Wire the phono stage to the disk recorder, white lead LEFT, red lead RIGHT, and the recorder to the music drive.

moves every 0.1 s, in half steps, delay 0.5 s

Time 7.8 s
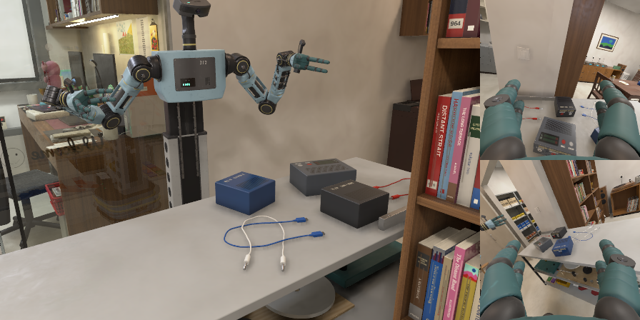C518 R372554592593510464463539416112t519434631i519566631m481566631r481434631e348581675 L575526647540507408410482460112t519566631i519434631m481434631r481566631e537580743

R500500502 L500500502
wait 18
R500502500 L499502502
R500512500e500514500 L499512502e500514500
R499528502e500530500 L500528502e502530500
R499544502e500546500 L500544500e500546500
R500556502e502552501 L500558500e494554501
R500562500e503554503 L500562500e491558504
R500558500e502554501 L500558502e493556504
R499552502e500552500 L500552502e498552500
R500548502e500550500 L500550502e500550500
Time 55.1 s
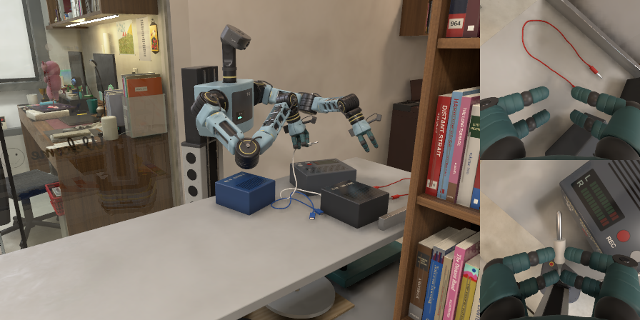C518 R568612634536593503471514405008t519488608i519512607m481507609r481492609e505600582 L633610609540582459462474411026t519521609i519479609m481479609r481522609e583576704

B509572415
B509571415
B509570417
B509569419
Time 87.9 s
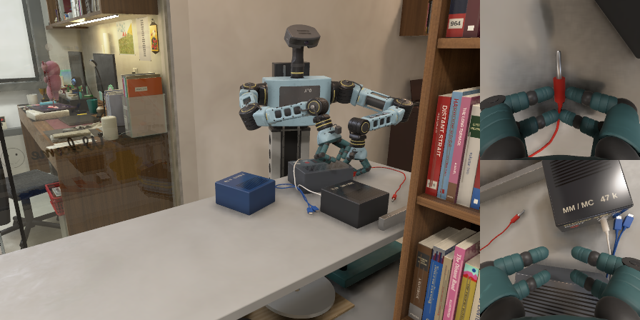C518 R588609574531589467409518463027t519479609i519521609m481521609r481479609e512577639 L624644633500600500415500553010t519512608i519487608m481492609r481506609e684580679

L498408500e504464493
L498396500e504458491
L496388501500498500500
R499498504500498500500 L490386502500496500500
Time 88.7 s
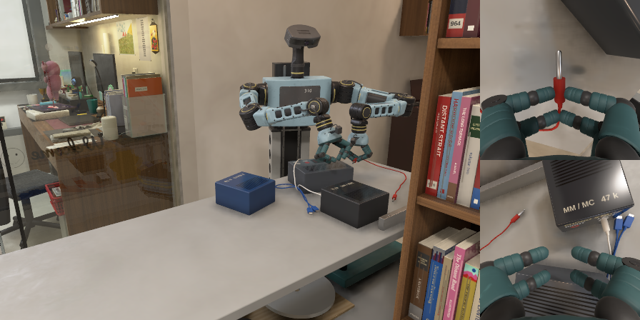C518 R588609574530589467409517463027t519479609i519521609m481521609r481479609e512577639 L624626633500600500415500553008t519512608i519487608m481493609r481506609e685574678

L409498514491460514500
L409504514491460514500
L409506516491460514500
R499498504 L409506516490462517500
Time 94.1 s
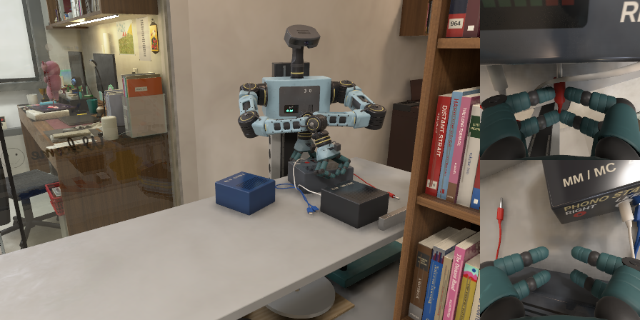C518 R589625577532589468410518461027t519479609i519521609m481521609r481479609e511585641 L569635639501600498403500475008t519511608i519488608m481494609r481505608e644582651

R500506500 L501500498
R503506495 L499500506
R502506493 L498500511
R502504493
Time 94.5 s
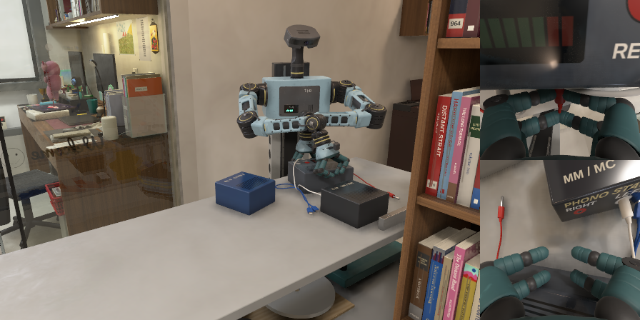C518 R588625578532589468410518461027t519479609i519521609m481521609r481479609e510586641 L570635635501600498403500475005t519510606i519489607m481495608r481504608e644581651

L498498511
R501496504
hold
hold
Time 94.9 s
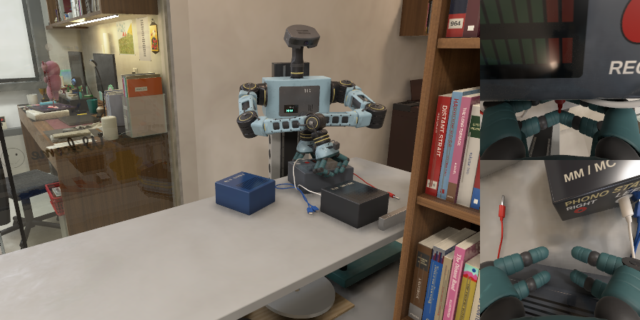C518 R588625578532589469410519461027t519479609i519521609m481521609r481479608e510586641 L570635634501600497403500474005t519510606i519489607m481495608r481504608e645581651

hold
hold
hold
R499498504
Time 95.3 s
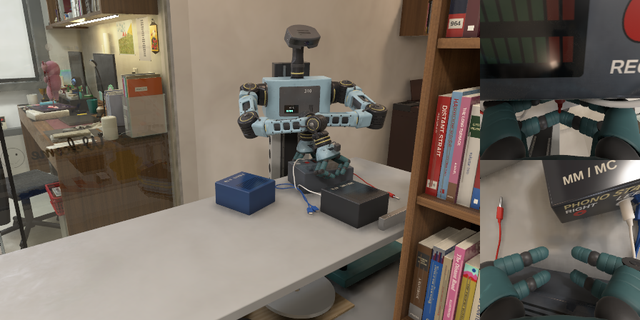C518 R588626577532589468410518461027t519479609i519521609m481521609r481479609e510586641 L570635634501600498403500474005t519510606i519489607m481495608r481504608e645581651

hold
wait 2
L500498502
hold
hold
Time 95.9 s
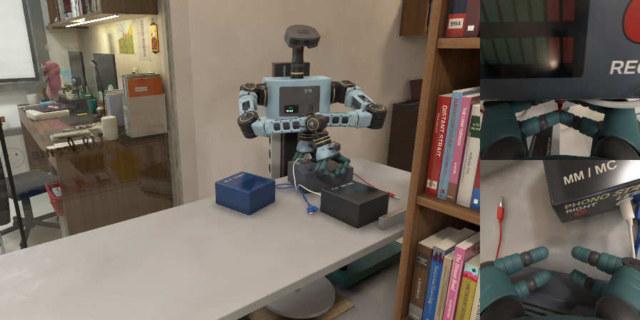C518 R588625577532589468410518461027t519479609i519521609m481521609r481479609e510586641 L570635634501600498403500474005t519510606i519489607m481495608r481504608e645581651

hold
R500498502
Lt500487489i500521478m500519477r500481477
Lt500498497i500508492m500504492r500496492
Lt500509502i500493500m500488500r500513500
Lt500511503i500490501m500484501r500517501
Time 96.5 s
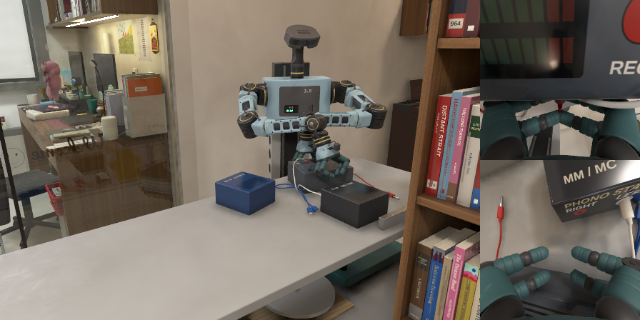C518 R588625578532589468410518461027t519479609i519521609m481521609r481479609e510586641 L570635634501600498403500474005t519510606i519489607m481495608r481504608e645581651

Lt500511504i500489502m500483503r500518503
Lt500506502i500491502m500490502r500510502
Lt500501501i500493502m500497501r500503501
L500500502t500499499
hold
Li500499501
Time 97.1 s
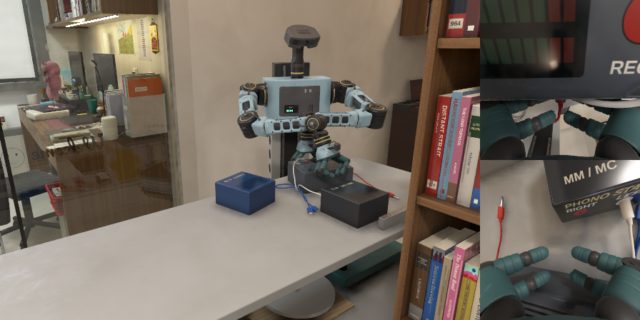C518 R588625578532589468410518461027t519479609i519521609m481521609r481479609e510586641 L570635634501600498403500474020t519519608i519483608m481484608r481516608e645581651

hold
Li500501500
hold
L500498502i500502500
R507498502 L498482507
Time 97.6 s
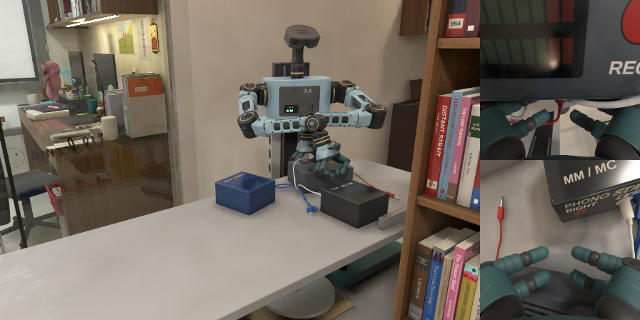C518 R588625578532589468410518461027t519479609i519521609m481521609r481479609e510586641 L570635634501600498403500474029t519521609i519476610m481479609r481521609e645581651

R517498504 L497462511i500502500
R526498504 L502444518
R530498505 L511434522
R531498507 L537446526502498500500
R531498509 L567468529504496499500
R531500511 L581498528504494501500
R532500513 L579522522
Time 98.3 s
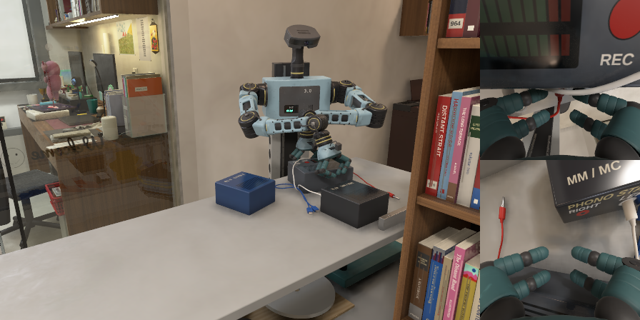C518 R591625578532589468410518461027t519479609i519521609m481521609r481479609e512586641 L570630636501600498403500474027t519521609i519478609m481479609r481521609e645579651

R530498515 L556542509
R529498516 L529554499
R524498515 L509552496501500498500
R520498514 L501544498
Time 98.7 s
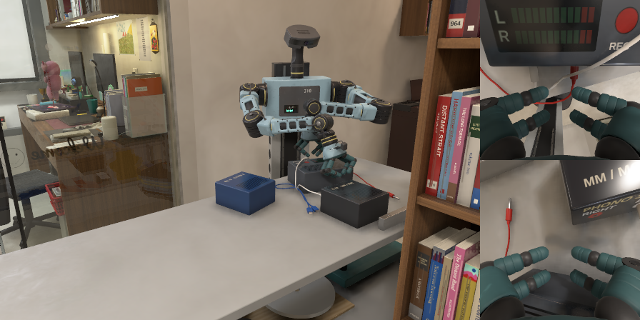C518 R596625579532589468410518461027t519479609i519521609m481521609r481479609e517585641 L579623640500600499404500473027t519521609i519479609m481479609r481521609e654577653

R513498511500500500500 L500528500
hold
L499504502
hold
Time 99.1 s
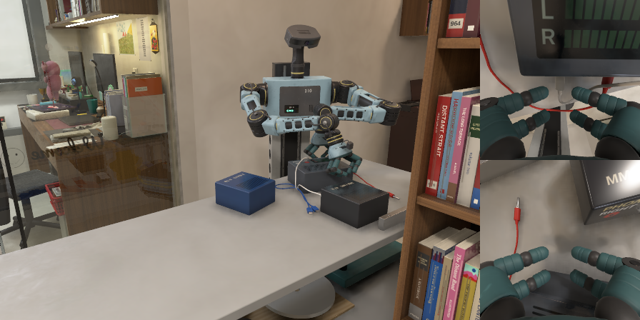C518 R601625581532589468410518461027t519479609i519521609m481521609r481479609e520585642 L587631641500600500404500472027t519521609i519479609m481479609r481521609e661579657

hold
hold
hold
hold
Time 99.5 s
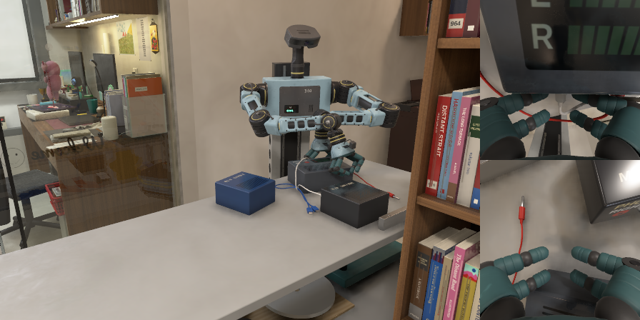C518 R604625582532589468410518461027t519479609i519521609m481521609r481479609e522585642 L587635641500600500404500472027t519521609i519479609m481479609r481521609e661582658

R498500500
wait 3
Lt500495501i500505500m500505500r500495500
hold
Lt500495500i500505500m500505500r500495500
Lt500495500i500505500m500505500r500495500
Lt500495500i500505500m500505500r500495500
Lt500495500i500505500m500505500r500495500
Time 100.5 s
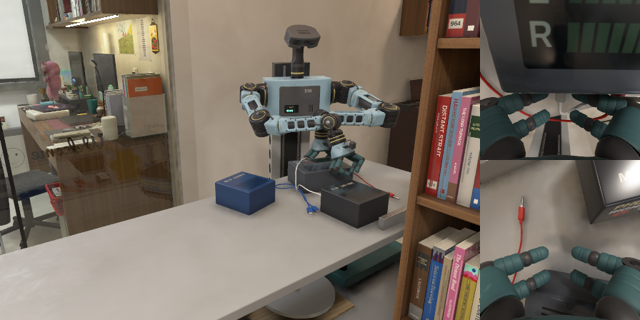C518 R603626582532589468410518461027t519479609i519521609m481521609r481479609e522585642 L587635641500600500404500472027t519521609i519479609m481479609r481521609e661582658

Lt500495500i500500499m500505500r500494500
Lt500500499m500505500r500494499
Lt500501499m500505500r500494499
Lm500505499r500493498
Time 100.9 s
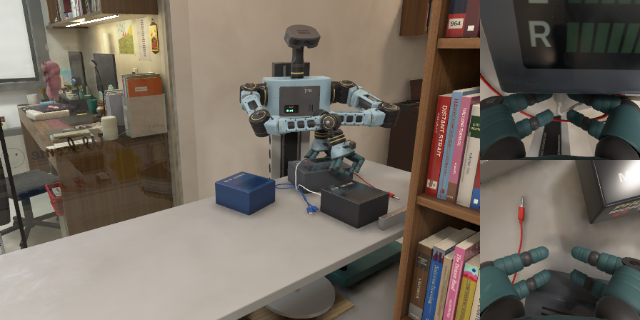C518 R603626582532589468410518461027t519479609i519521609m481521609r481479609e522585642 L587635641500600500404500472016t519516609i519484609m481484609r481517610e661582658

Lm500506500r500498498
Lm500506499
Lt500498499i500503499m500503498r500495496
Lt500489492i500515489m500514486r500482485
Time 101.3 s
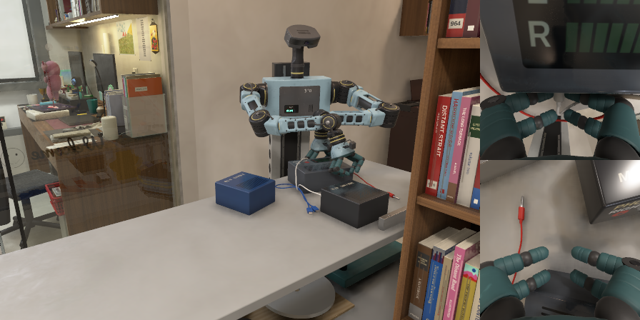C518 R603626582532589468410518461027t519479609i519521609m481521609r481479609e522585642 L586635641500600500404500472011t519512610i519485610m481489610r481513611e661582658

Lt500483484i500523477m500521474r500474472
Lt500481481i500525471m500524467r500473465
Lm500524469r500474467
Li500524473m500523471r500476469
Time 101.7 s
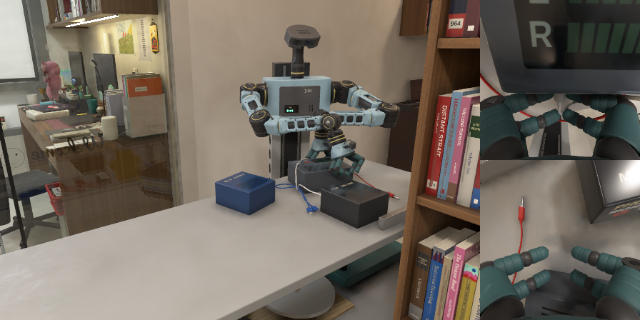C518 R603626582532589468410518461027t519479609i519521609m481521609r481479609e522585642 L587635641500600500404500472013t519514609i519485609m481493610r481512611e661582658

hold
hold
hold
hold
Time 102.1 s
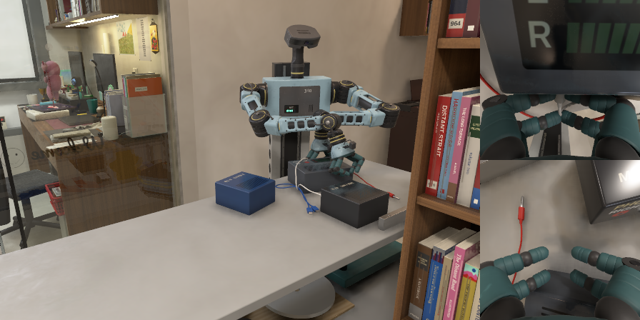C518 R603626582532589468410518461027t519479609i519521609m481521609r481479609e522585642 L587636641500600500404500472006t519511607i519489607m481496607r481507608e661582658

L499496502
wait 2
R497498511 L501496496
R494498518 L502496489
R494498518 L504496483
L505496480
R499506506 L504496485
R500508502 L501496494500498500500
R501508498 L497496505
R503506495 L496496509
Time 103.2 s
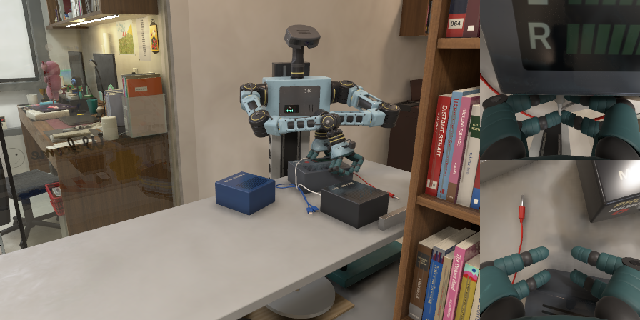C518 R603625583532589468410518461027t519479609i519521609m481521609r481479609e521585642 L587636641500600500404500472006t519511607i519489607m481496607r481506608e661582658

L498496509
hold
R499498502
hold
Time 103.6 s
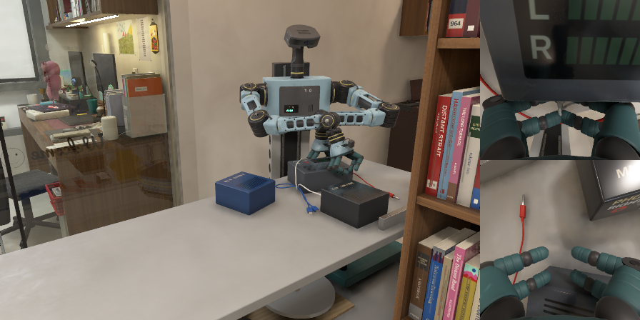C518 R603624584532589469410519461027t519479609i519521609m481521609r481480608e521585642 L587636640500600500404500472006t519511607i519489607m481496607r481506608e661582658

hold
hold
L499496502
hold
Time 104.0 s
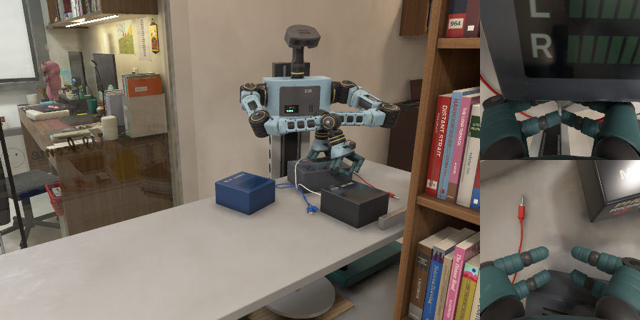C518 R603626583532589468410518461027t519479609i519521609m481521609r481479609e522585642 L587636640500600500404500471006t519511607i519489607m481496607r481506608e661582658

hold
L497496503
L497496505
hold
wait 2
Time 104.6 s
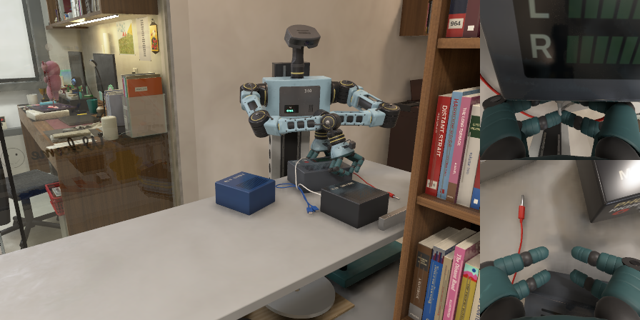C518 R603626583532589468410518461027t519479609i519521609m481521609r481479609e522585642 L587636641500600500404500471006t519511607i519489607m481496607r481506608e661582658

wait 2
R498478500
R498458500
R493448512498504507500e496472493
R484456527497508513500
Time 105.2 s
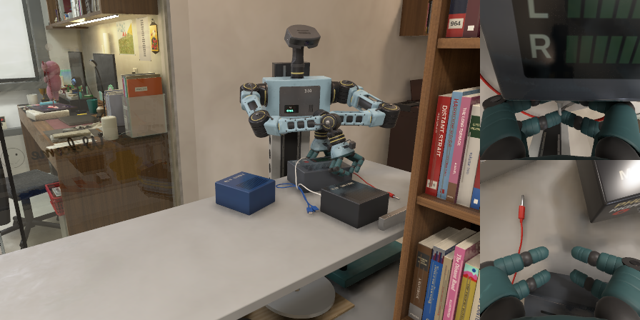C518 R603626583532589468410518461027t519479609i519521609m481521609r481479609e522585642 L586636641500600500404500471006t519511607i519489607m481496607r481506608e661582658

R476472545494514518500
R472488554493516520500
R473504552493514520500
R477516541494512518500
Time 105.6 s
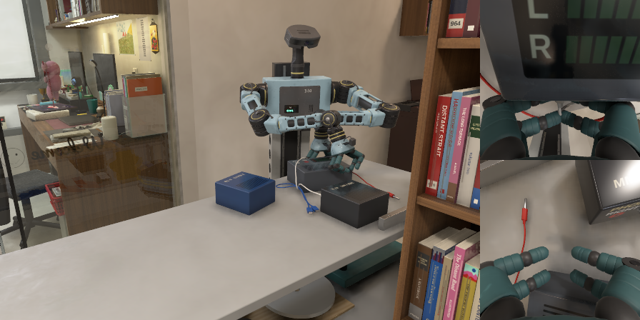C518 R603621583532589468410518461027t519479609i519521609m481521609r481479609e522584642 L586636642500600500404500471006t519511607i519489607m481496607r481506608e661582658

R486526526
R493530514
R497522505
hold
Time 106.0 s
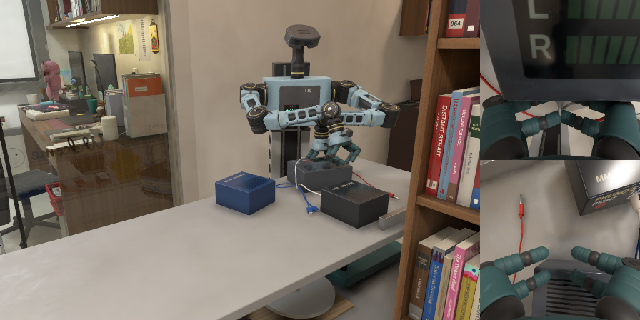C518 R599617590520590462406507467027t519479609i519521609m481521609r481479609e520581641 L587636642500600500404500471006t519511607i519489607m481496607r481506608e661582658

hold
Rm500500503
Rr500499503
hold
